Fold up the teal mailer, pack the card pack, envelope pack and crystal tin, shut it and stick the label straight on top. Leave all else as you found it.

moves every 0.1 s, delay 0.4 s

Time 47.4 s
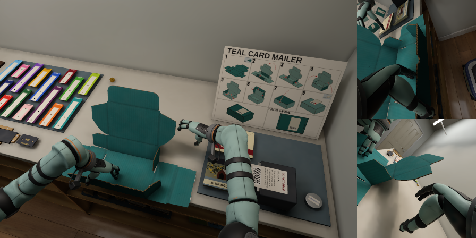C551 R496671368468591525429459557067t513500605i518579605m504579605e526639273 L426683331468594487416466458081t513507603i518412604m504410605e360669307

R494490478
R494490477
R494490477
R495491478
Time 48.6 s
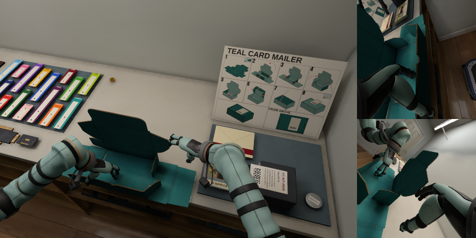C551 R495661346468591526429459557067t513500605i518579605m504579605e540635253 L425683331468594486416465458081t513507603i518412604m503410605e360669308

R507512471503494505500e492524479
R502507486501496503500e494513491
R500502496e498504499 Lm500489498
hold
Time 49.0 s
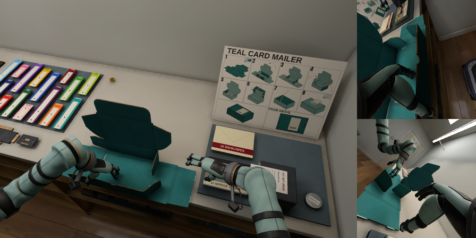C551 R508669329457586527427449546067t513500605i518579605m504579605e542641237 L426683331468594487416466458081t513507603i518412604m503410605e360670308

hold
hold
hold
hold
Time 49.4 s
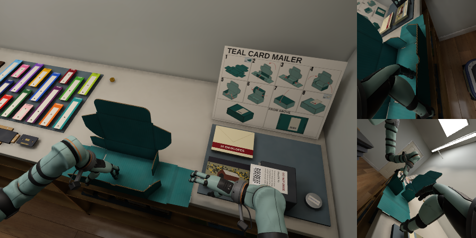C551 R510672321451583527428444540067t513500605i518579605m504579605e540648231 L426683331468594487416466458081t513507603i518412604m503410605e360670308

R498499500
hold
hold
hold
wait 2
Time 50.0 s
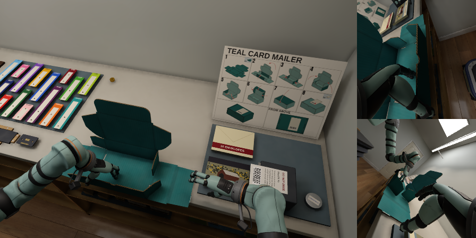C551 R509672321451583527427444540067t513500605i518579605m504579605e540648231 L426683331468594487416466458081t513507603i518412604m503410605e360670308

hold
Lm499489497
Lt499499499
hold
hold
Lt499500500
hold
hold
Lm500489499
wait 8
Lt498499500
hold
hold
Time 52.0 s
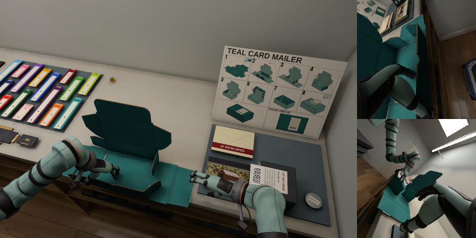C551 R509672321451583527427444540067t513500605i518579605m504579605e540648231 L426683331468594487416466458081t513506602i518412604m503410606e360669308

hold
hold
hold
hold
hold
hold
Lm499489499
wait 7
R501504490501501502500e494512488
R503511478503502505500e489521475
R506523468504503507500e483529467 Lt497500500m499489498
R507535465504503507500e479529467
R504543476
R499546490500500501500 Lt498499500
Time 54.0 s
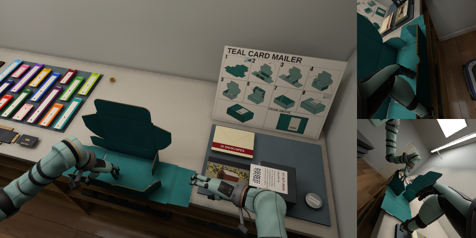C551 R510675316448580530430440540067t513500605i518579605m504579605e537652225 L426683331468594487416466458081t513506602i518412604m504411606e360669307

R491541499 Lm500489497
R485531503
R483514504
R484497504 Lm500489498
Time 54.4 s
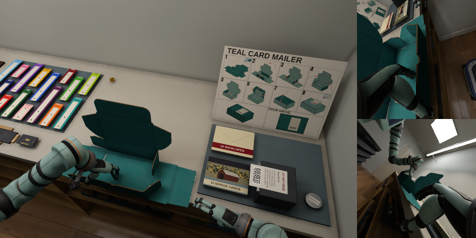C551 R512693305444575535436434539067t513500605i518579605m504579605e528663217 L426683331468594487416466458081t512507602i518412604m503410605e360669307

R488480503500498500500 Lt499499500
R491468504500494501500
R491461507500490501500
R488457510501487501500
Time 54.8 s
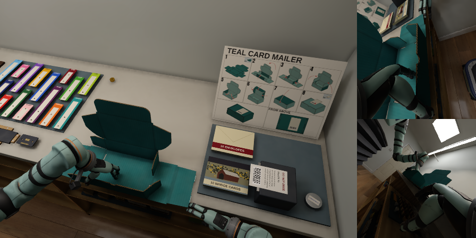C551 R505700307444576534435434539067t513500605i518579605m503578605e524668218 L426683331468594486416465458081t512506602i518412604m503410605e360669307

R483458516500485501500 Lm500490499
R479462521500486501500m500503500
R475467524500489501500 Lt496499500
R471472525500492500500m500503499 Lm501491499
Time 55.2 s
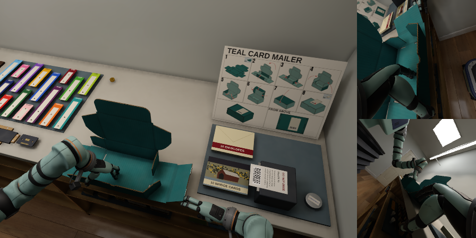C551 R501684309439575527431434529066t513500605i518579605m503577606e530662224 L426683331468594487416465458081t515507602i518412604m503409604e360669307

R468478525500496500500m500502499 Lt496499500
R465483525t499504500m500499500 Lm501491499
R465490524500502499500
R466498522500504498500
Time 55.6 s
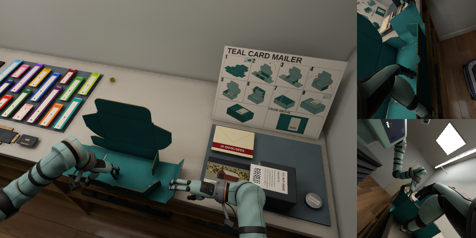C551 R491669319435575515427433517070t513496604i518579605m504579605e532657240 L426683331468594487416466458081t513507602i518412604m503410605e360669307

R468508518500503497500 Lm501491500
R473515513500502495500
R481515509499501495500
R488513505499501495500
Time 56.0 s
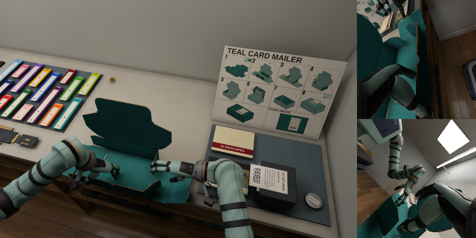C551 R476665330436576515427435518066t513500604i518579605m504579605e527658251 L426683331468594487416466458081t512506602i518412604m503410605e360669307

R494507503 Lm501492499
R498501501500500499500
Lt499500500
Lm501492498
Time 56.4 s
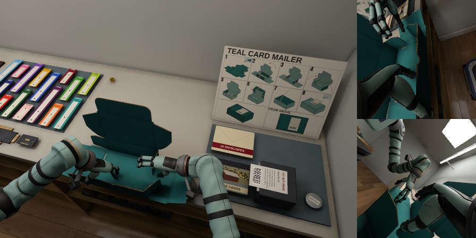C551 R467672335442580515422440520066t513500604i518579605m504578605e523661256 L426683331469594487416466458081t512506602i518412604m503410606e360669307

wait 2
R500499500
hold
Lm501493499
R500500500
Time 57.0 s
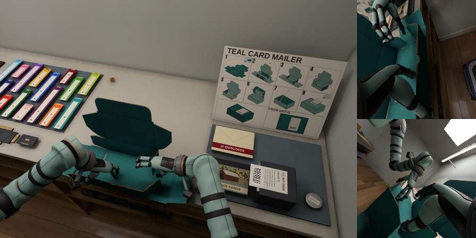C551 R467672335443581514422441520066t513500604i518579605m504578605e523661256 L426683331468594487416466458081t513507602i518412604m503410605e360669307

hold
R500499500 Lm501493500
hold
hold
Lt499499500
Lm501494500
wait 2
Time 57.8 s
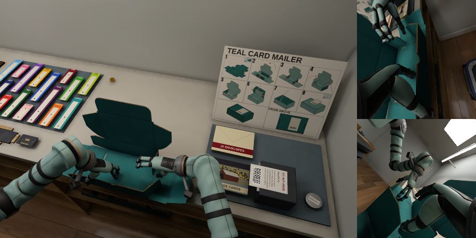C551 R467672335443581515422441520066t513500604i518579605m504578605e523661256 L426683332468594487416466458081t513507602i518412604m503410605e360669307

hold
hold
hold
hold
hold
Lt499499500
Lm501494500
hold
hold
hold
hold
hold
hold
hold
Lt500500501m501495501
hold
Lm501495500
hold
Lt499498500
hold
Lt498499500
hold
hold
hold
Lm501496500
hold
Lt498499500
hold
hold
hold
hold
hold
Lt498499500
hold
hold
Lm501497500
hold
hold
hold
hold
Lm501497501
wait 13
R506494499499502494500
R513490497497503488500 Lm501498501
R521486492494506481500
R527485485492509476500
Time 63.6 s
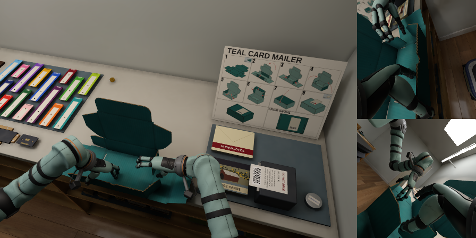C551 R467672335443581514422441520066t513500604i518579605m504578605e523661256 L426683332468594487416466458081t513507602i518412604m503410605e360669307

R528490475492511476500
R524498468492512479500
R516511472494509485500
R508523483496506491500
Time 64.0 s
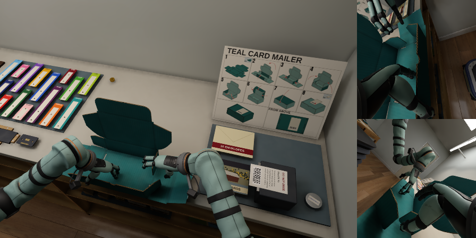C551 R477668331468594511411467532066t513500604i518579605m504578605e534648253 L426683332468594487416466458081t513507602i518412604m503410605e360669307

R499529495497504496500
R489529503498504498500
R479518509499509498500
R471506512499514498500
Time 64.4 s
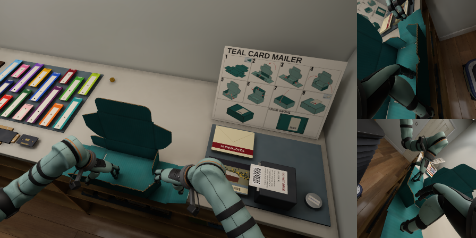C551 R485673319493600505412492548066t513500604i518579605m504578605e541640244 L426683331468594487416466458081t513507602i518412604m503410605e360669307

R466499509498516497500
R465497504498516497500
R471497500499513498500 Lm501497501
R479498496499508499500
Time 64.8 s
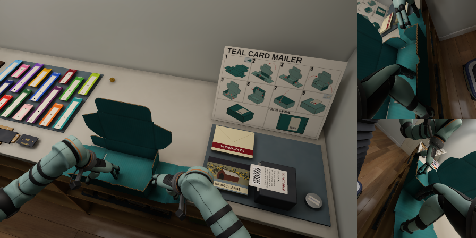C551 R477682322496600502420495559066t513500604i518579605m504578605e537646248 L426683332468594487416466458081t513507602i518412604m503410605e360669307

R485498494500505500500
R488498495500504500500
R493499497
Ri500500501
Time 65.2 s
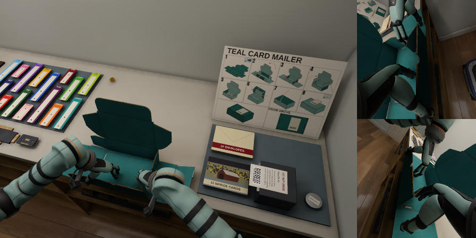C551 R465681323500600500433500574066t513500604i518578605m504578605e533648256 L426683332468594487416466458081t513507602i518412604m503410605e360669307

hold
hold
Lt499499500
Lm501497500
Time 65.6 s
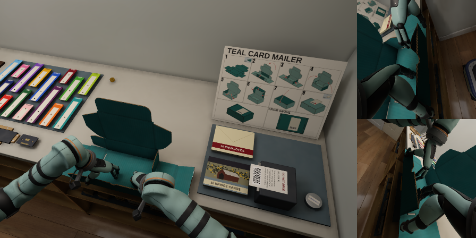C551 R462681322500600500435500576066t513500604i518579605m504578605e532649257 L426683332469594487416466458081t513507602i518412604m503410606e360669307

Ri500500499
hold
R499499500i500500499
hold
hold
Ri501500500
hold
Lm501498501
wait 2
Ri500501501 Lt499500500
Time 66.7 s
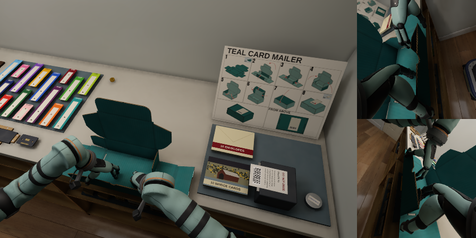C551 R462681322500600500435500576066t513500604i518578605m504578605e532649257 L426683332468594487416466458081t513506602i518412604m503410605e360669307

hold
hold
Ri500499500
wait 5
Lt500499500
hold
Lt499499500
Ri500499499
hold
hold
hold
Ri500501500
hold
Lt498499500
Ri500501501
hold
hold
hold
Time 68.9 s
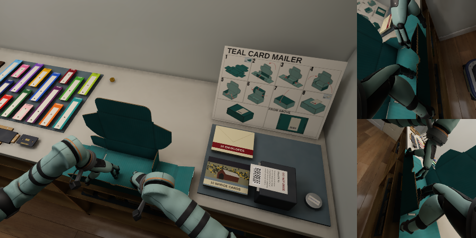C551 R462681322500600500435500576066t513500604i518579606m504578605e532649257 L426683332468594487416466458081t514507602i518412604m503410605e360669307

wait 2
Ri500499500
hold
R505499502500498500500
R513498505500496500500 Lt498499500
R526497506502491502500
R539496505504485505500
R547492500508483511500e518494464
R551488495512485518500e513503454
R557487490514489522500e507508452
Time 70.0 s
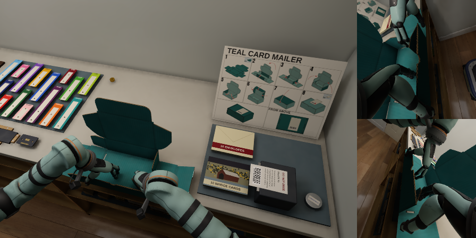C551 R466681323500600500431499573066t513500604i517579606m504578605e535646253 L426683332469594487416466458081t514507602i518412604m503410605e360669307

R562487487515492523500e500512457 Lt498499500
R554489487512495520500
R541492489508496515500 Lm502498500
R523496494505497508500
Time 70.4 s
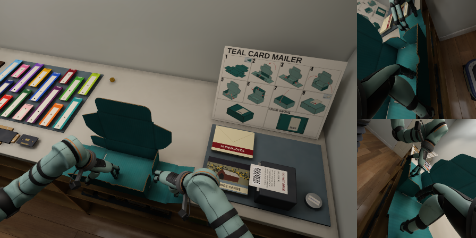C551 R487677322478597513419474553066t513500604i518579606m504578605e540646235 L426683332468594487416466458081t513507602i518412604m503410605e360669307

hold
hold
hold
hold
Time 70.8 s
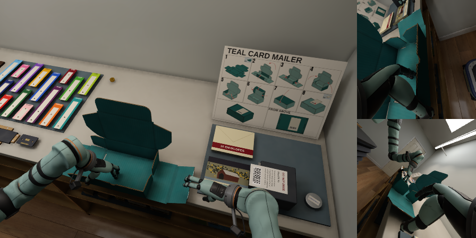C551 R508672316452583527427445540066t513500604i518579606m504578605e539650226 L426683332468594487416466458081t513506602i518412604m503410605e360669307

hold
Lm501498502
hold
hold
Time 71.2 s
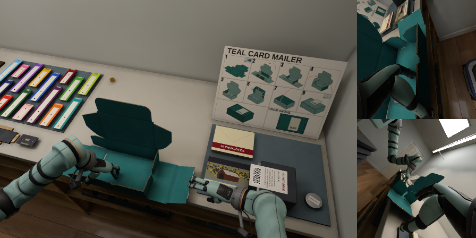C551 R509672316451583527427444539066t513500604i518579606m504578605e539650226 L426683332468594487416465458081t513506602i518412604m504410605e360669307

hold
R498499500
hold
R499499500
Lm502497500
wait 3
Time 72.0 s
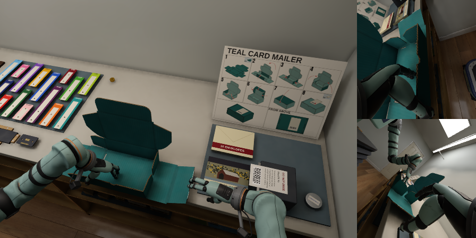C551 R509672316451583527427444539066t513500604i518579606m504578605e538650226 L426683332468594487416466458081t513506602i518412604m504410605e360669307

hold
Lt499500501
hold
hold
Lm501497501
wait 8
Lm501497500
Lt500499500
hold
hold
hold
Lm501498501
Lt499499500
hold
hold
hold
hold
hold
hold
Lt498500500
hold
hold
hold
R502506492501501503500
R504516484502502506500 Lt499499500
R504528480503503507500e484525479
R503537480504503507500e477532481
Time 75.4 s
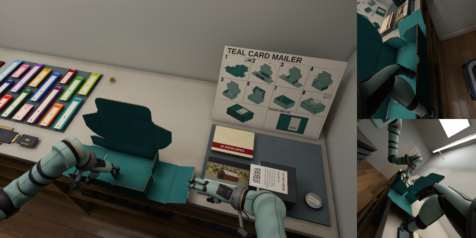C551 R509672316451583527427444539066t513500604i518579606m504578605e538650226 L426683332468594487416466458081t513507603i518412604m503410605e360669307

R496538488503502504500
R487531498
R481513505499498500500
R478494508499494500500
